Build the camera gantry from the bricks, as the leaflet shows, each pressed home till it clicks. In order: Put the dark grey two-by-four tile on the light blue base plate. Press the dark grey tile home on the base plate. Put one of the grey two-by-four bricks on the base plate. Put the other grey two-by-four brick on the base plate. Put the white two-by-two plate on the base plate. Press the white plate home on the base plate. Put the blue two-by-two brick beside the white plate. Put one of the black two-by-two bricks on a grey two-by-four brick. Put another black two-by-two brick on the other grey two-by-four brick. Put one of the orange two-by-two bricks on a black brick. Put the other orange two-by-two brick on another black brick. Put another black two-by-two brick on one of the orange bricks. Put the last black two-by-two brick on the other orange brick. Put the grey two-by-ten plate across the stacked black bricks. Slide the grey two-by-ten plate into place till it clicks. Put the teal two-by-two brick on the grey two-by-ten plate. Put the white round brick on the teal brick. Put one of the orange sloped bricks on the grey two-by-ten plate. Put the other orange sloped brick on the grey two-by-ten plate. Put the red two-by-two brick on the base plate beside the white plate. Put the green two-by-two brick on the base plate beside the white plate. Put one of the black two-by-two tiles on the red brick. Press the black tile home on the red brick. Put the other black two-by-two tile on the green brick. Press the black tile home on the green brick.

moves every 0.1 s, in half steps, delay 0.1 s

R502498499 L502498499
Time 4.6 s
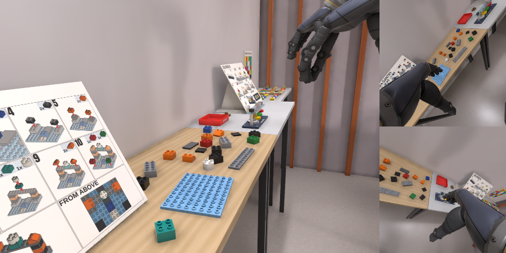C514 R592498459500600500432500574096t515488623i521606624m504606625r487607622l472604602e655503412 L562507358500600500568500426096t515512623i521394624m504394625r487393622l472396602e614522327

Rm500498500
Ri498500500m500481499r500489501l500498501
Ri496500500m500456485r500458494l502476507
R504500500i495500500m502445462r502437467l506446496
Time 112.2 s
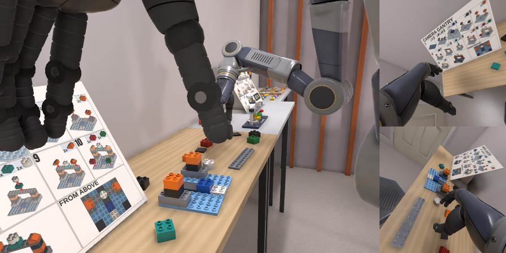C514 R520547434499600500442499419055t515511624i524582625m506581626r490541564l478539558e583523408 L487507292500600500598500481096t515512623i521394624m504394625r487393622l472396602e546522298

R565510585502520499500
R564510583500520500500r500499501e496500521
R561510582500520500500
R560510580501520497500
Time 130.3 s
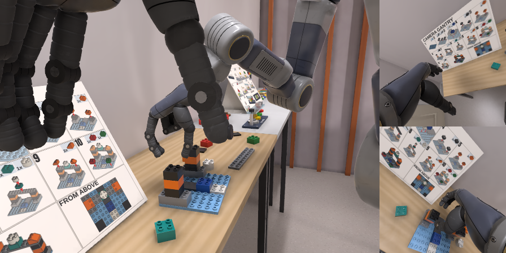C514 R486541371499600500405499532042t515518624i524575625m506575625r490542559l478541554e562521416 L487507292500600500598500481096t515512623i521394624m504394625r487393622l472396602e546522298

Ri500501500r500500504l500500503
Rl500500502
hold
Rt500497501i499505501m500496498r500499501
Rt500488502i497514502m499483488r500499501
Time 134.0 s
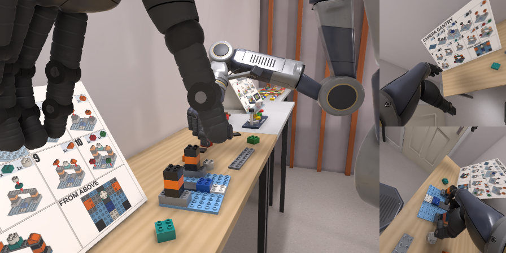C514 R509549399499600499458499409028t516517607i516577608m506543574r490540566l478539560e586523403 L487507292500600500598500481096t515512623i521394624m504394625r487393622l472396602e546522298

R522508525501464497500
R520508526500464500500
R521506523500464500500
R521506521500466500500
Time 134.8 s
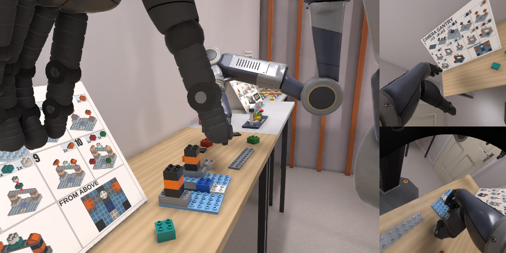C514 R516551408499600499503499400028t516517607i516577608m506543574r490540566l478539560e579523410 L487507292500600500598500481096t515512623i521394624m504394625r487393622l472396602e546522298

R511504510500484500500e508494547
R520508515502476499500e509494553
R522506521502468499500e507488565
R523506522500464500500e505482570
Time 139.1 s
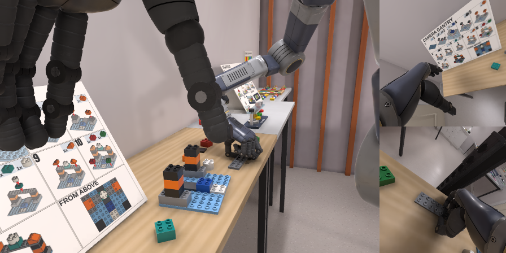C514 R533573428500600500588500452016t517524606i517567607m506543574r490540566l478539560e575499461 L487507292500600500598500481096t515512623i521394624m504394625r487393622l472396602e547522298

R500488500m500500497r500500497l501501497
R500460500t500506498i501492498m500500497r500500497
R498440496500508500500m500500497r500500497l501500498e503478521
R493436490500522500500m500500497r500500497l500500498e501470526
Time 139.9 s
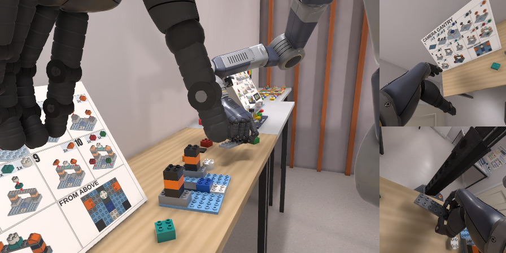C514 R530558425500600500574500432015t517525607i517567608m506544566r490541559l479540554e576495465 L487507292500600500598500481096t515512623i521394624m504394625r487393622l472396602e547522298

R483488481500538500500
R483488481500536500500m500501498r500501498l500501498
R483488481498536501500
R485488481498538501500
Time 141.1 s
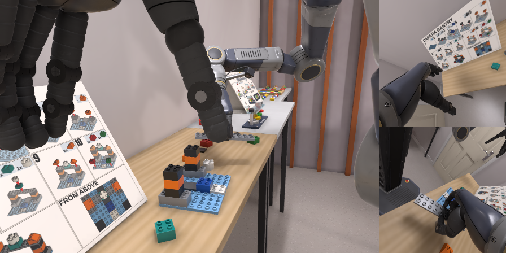C514 R517550413500600500496500400016t517525607i517567608m506545563r489543556l478542551e588505455 L487507292500600500598500481096t515512623i521394624m504394625r487393622l472396602e547522298

R483488481500536500500
R483488481500538500500
R483488481500538500500
R485486481499536503500
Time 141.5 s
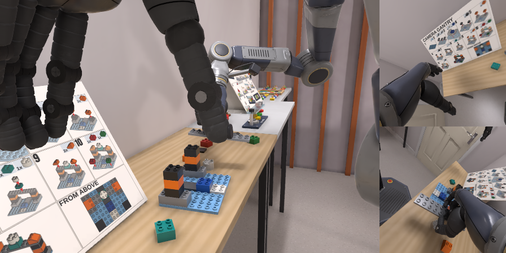C514 R513548409500600500468500405016t517525607i517567608m506545563r489543556l478542551e592508450 L487507292500600500598500481096t515512623i521394624m504394625r487393622l472396602e547522298

R485486482501536502500
R485488482500536500500e507510481
R483488481500536500500e503500501
R483488481500538500500e499488518
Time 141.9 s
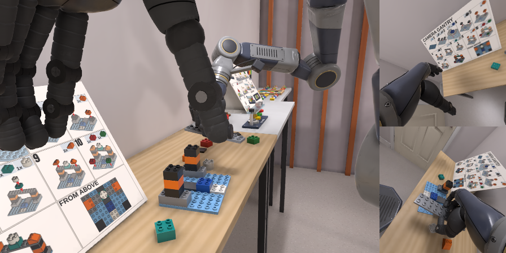C514 R509545405500600500443500418016t517525607i517567608m506545563r489543556l478542551e594511444 L487507292500600500598500481096t515512623i521394624m504394625r487393622l472396602e547522298

R483488481500538500500e498492514
R483488481501538502500e493498508
R485488481501536502500e490504498
R485486481498536501500e490512483
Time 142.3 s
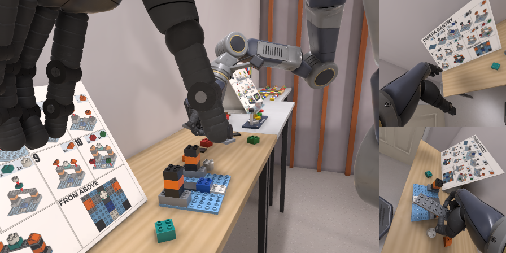C514 R505543401500600501422500438016t517525607i517567608m506545563r489543556l478542551e593510447 L487507292500600500598500481096t515512623i521394624m504394625r487393622l472396602e546522298

R485486481498538501500e484512483
R485488481500538500500e481516478
R483488481500538500500
R483488481500538500500
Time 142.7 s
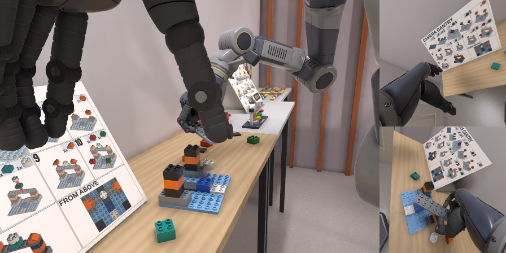C514 R501540397500600500407500463016t517525607i517567608m506545563r489543556l478542551e590512443 L487507292500600500598500481096t515512623i521394624m504394625r487393622l472396602e546522298

R485488481500536500500
R485488481500536500500
R483488481503538501500
R484488483503538501500
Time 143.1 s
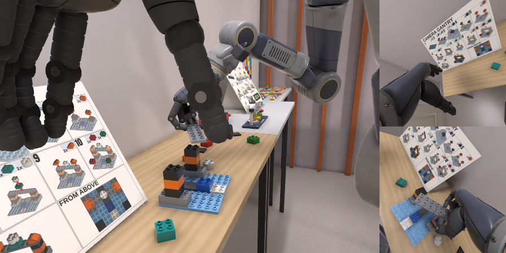C514 R497538392500600499400500490016t517525607i517567608m506545563r489543556l478542551e586519430 L487507292500600500598500481096t515512623i521394624m504394625r487393622l472396602e547522298

R485490482500536500500
R485496481500536500500
R485514482500534500500
R487540486500530500500
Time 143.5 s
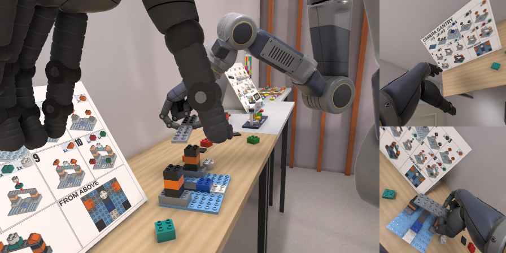C514 R493537388500600499402500519016t517525607i517567608m506545563r489543556l478542551e583523410 L487507292500600500598500481096t515512623i521394624m504394625r487393622l472396602e547522298

R492550493503520501500
R497544497501508502500
R501530502
R503514501500500500500
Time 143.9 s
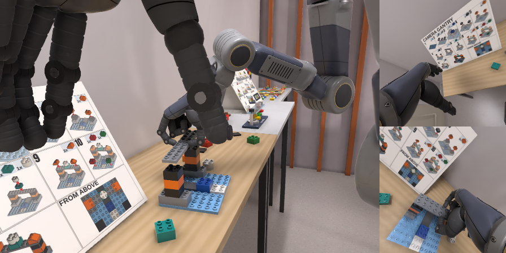C514 R491546387500600500405500531016t517525607i517567608m506545563r489543556l478542551e583523410 L487507292500600500598500481096t515512623i521394624m504394625r487393622l472396602e547522298

R503504501
hold
R502500499
hold
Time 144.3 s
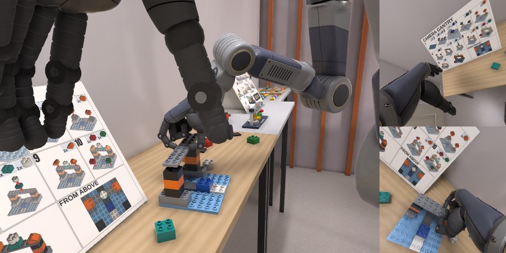C514 R491548386500600500405500531016t517525607i517567608m506545563r489543556l478542551e583523412 L487507292500600500598500481096t515512623i521394624m504394625r487393622l472396602e547522298

hold
hold
R501500502
R500502500500498500500
R502508499
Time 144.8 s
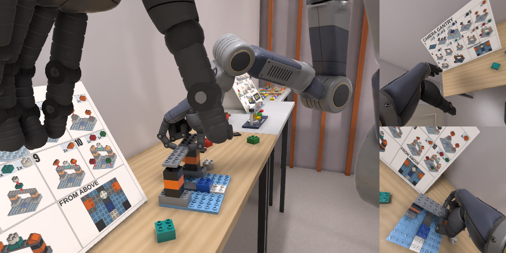C514 R491548387500600500405500531016t517525607i517567608m506545563r489543556l478542551e583523412 L487507292500600500598500481096t515512623i521394624m504394625r487393622l472396602e547522298

R503514501
R503512501
R503508501
R502504499
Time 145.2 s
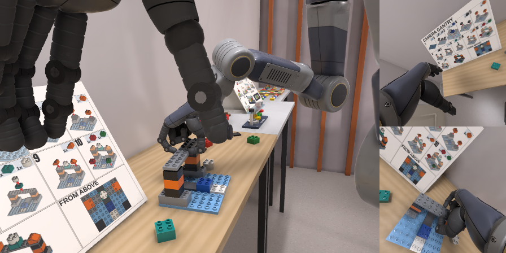C514 R491551387500600500405500530016t517525607i517567608m506545563r489543556l478542551e583522415 L487507292500600500598500481096t515512623i521394624m504394625r487393622l472396602e547522298

R502502499
R503502501
R503502503
R504500500
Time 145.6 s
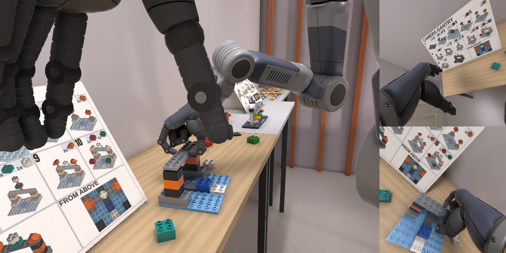C514 R491551387500600500405500530016t517525607i517567608m506545563r489543556l478542551e583522415 L487507292500600500598500481096t515512623i521394624m504394625r487393622l472396602e547522298

hold
R503500497
R500500496
R497500499
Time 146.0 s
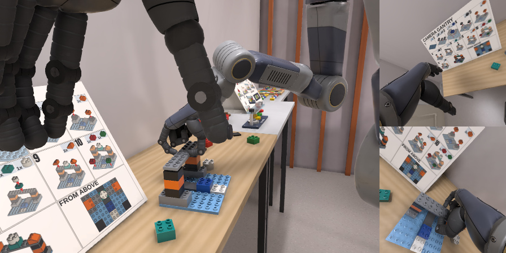C514 R491551386500600500405500530016t517525607i517567608m506545563r489543556l478542551e582522416 L487507292500600500598500481096t515512623i521394624m504394625r487393622l472396602e547522298

R499500503
hold
R503502503
hold
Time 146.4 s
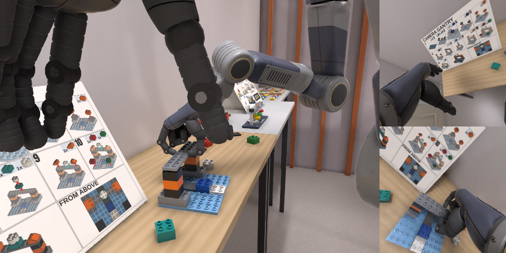C514 R490551386500600500405500530016t517525607i517567608m506545563r489543556l478542551e583522415 L487507292500600500598500481096t515512623i521394624m504394625r487393622l472396602e547522298

hold
R503500503t499504498i501494497
R503498503t500501499i501498499
R503496501t500499500i500501500
R503494501t500497500i500502500
R503488501t499496501i499504500
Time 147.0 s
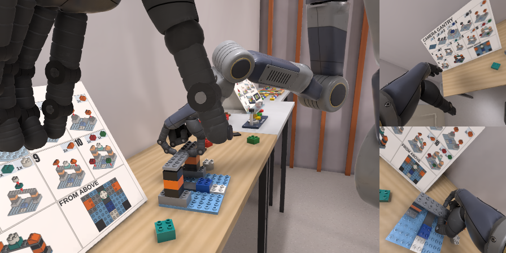C514 R491551387500600500405500530017t517525607i517568608m506545563r489543556l478542551e583522415 L487507292500600500598500481096t515512623i521394624m504394625r487393622l472396602e547522298

R502484499t499495500i499504500
R502484499i499505500m500499505r500498503l501498503
R503488501i500503500m500498507r500499503l500499503
R503494501m500498507r500498506l501498506
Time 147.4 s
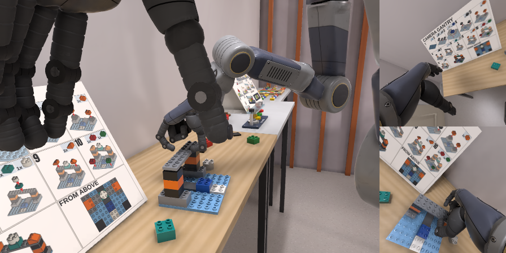C514 R491548386500600500405500530024t516519607i516573608m506544565r490542558l478541552e583523412 L487507292500600500598500481096t515512623i521394624m504394625r487393622l472396602e547522298

Rt500501500m500500506r500499503l500499503
Rm500500505r500500502l501498503
Rr500500502l501499503
Rt501503500i500496500r500499504l501500503
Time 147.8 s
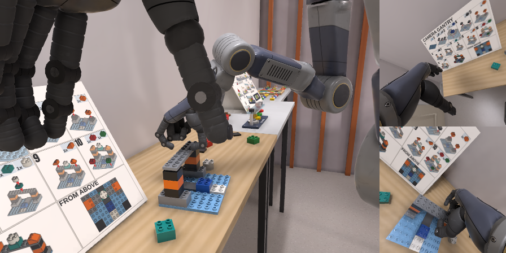C514 R491548386500600500405500530024t516520607i517574608m506543573r490541562l478539557e583523412 L487507292500600500598500481096t515512623i521394624m504394625r487393622l472396602e547522298

R502502504t501511500i501488500
Ri501488500l500500501
R502502504t501509500i501495500
Rt501505500i501496500
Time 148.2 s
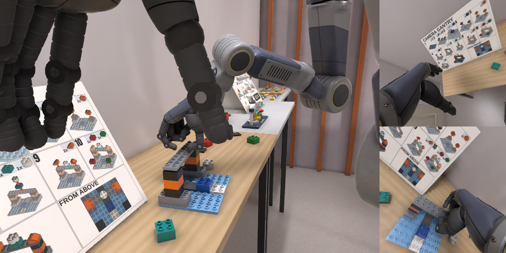C514 R491548387500600500405500530011t517528607i517564608m506543574r490540566l479539559e583523412 L487507292500600500598500481096t515512623i521394624m504394625r487393622l472396602e547522298

R503502501t500497500i500498499
R503504501t500495499i501494498m500500499r500500499l501500499
R502508499t500501500i500499500m500501500r500500501l501500500
R502510499
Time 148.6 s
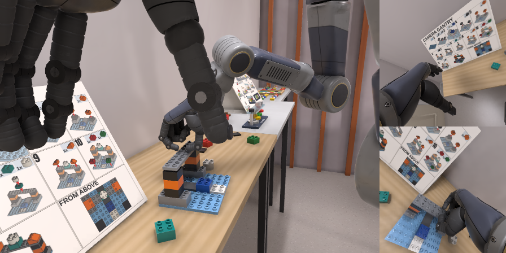C514 R491549387500600500405500530008t517529607i518561607m506543574r490540565l479539559e583523414 L487507292500600500598500481096t515512623i521394624m504394625r487393622l472396602e547522298

R503514501t500502500i500501501m500500501r500500501l500500501e503500501
R503520501t500501499i500498500m500499500r500500499l500501500e503500503
R501526502t501504498i501495499m500500497r500500497l500500498e500500509
R501530502t501505498i501494498m500500497e498498514
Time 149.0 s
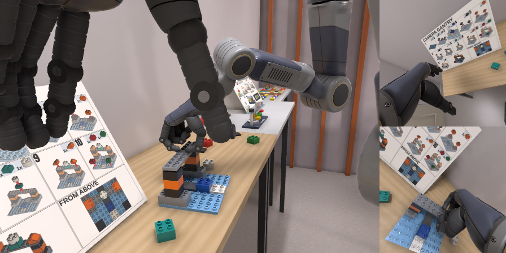C514 R491550387499600500405499530005t517531605i519560606m506543574r490540566l479539560e583522414 L488507292500600500598500481096t515512623i521394624m504394625r487393622l472396602e547522298

R499532503i500496499m500500497r500500497l501500497e498498514
R499536503i500497501m500500497r500500497e498500510
Rt501503501m500500497r500500497l501501497e500500504
Rt499499503i498507505m500500502r500500502l500500502
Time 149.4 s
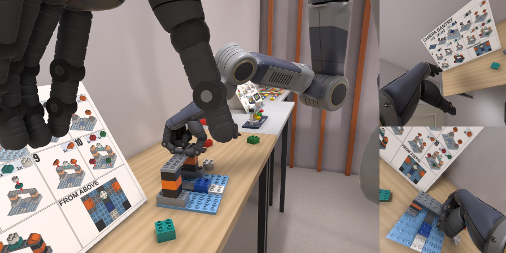C514 R491552387498600500405498530000t518535603i520553601m506543569r490540562l479539556e583522417 L488507292500600500598500481096t515512623i521394624m504394625r487393622l472396602e547522298

Rt499498504i498508506m500500502l500499503
R497528503i498509507m500500502
Rt499497505i498510508m500500502r500500502l500500502
R496502502500500500500t498496505i497512508r500500502
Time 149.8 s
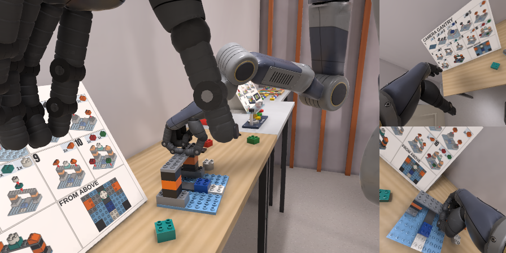C514 R491552387498600500405498530000t518536603i520554602m506543571r490540564l479539558e583522417 L488507292500600500598500481096t515512623i521394624m504394625r487393622l472396602e547522298

Rt498496506i497513509m500500502
Rt499496504i497512508m500500502 L496500502
Rt501500500i498510507
Rt501501498
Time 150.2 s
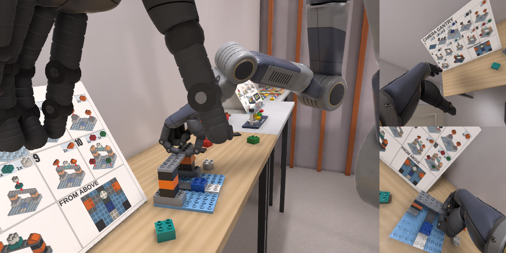C514 R490551386497600499405497530005t516532609i518560607m506543573r490540566l479539559e583522418 L487507292500600500598500481096t515512623i521394624m504394625r487393622l472396602e546522298

Rt501502497i498509506
R500526504501500493500
R501542508501500488500i498507505
R503548507501500488500
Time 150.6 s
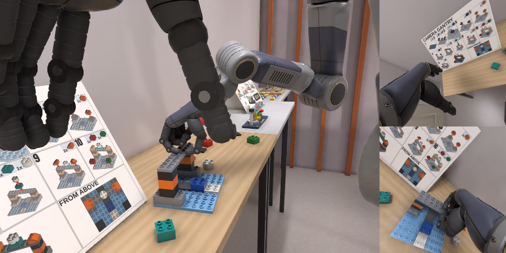C514 R490551386496600499405497530004t517533606i518561608m506543574r490540566l479539559e583522417 L488507292500600500598500481096t515512623i521394624m504394625r487393622l472396602e547522298

hold
hold
R505510506t500498500i497513508
R504478505t499489501i496524508
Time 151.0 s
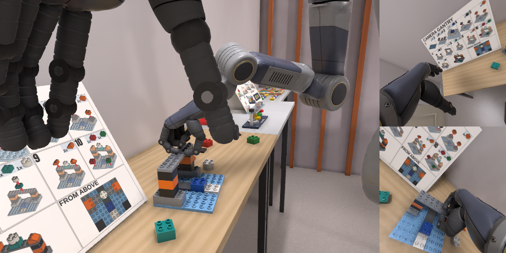C514 R490551387496600500405496530003t517533606i518560605m506543574r490540566l479539559e583522417 L488507292500600500598500481096t515512623i521394624m504394625r487393622l472396602e547522298

R501456506t498485501i496529503
R501446502i499515497
R504450500t499493500i501497496e493496437
R504460500i502490497e493496455
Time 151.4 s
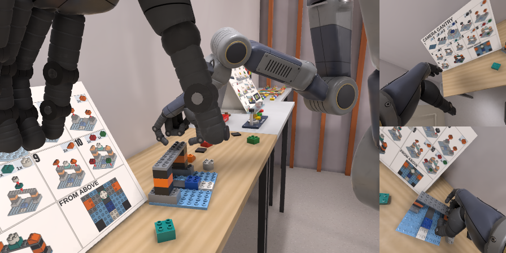C514 R490542387501600500405501530031t516519607i515587610m506543574r490540566l479539559e583523401 L487507292500600500598500481096t515512623i521394624m504394625r487393622l472396602e546522298

R503478503t500499499i501491498
hold
hold
hold
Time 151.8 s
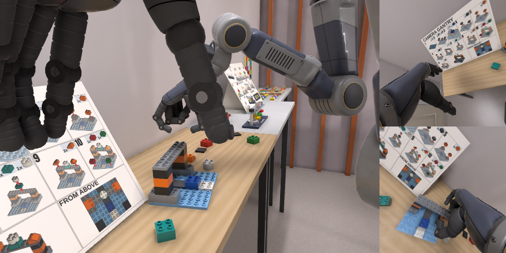C514 R491538387501600500405501530027t516518606i516577608m506543574r490540566l479539559e582522398 L487507292500600500598500481096t515512623i521394624m504394625r487393622l472396602e546522298

hold
Rt501498504i500503505m500500504
Rt504491512i501512514m499505522
Rt500481517i503522516m498527543
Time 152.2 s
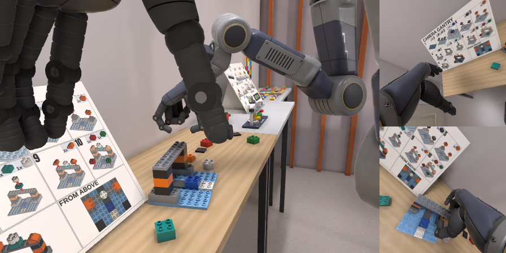C514 R491538387501600500405501530028t516517607i516577609m506543575r490540566l479539559e582522398 L487507292500600500598500481096t515512623i521394624m504394625r487393622l472396602e546522298

Rt497476512i505522510m498552544
Rt498481504i506515502m499555526
Rt499489499i505506499m502534506
Rt500495499m502517500
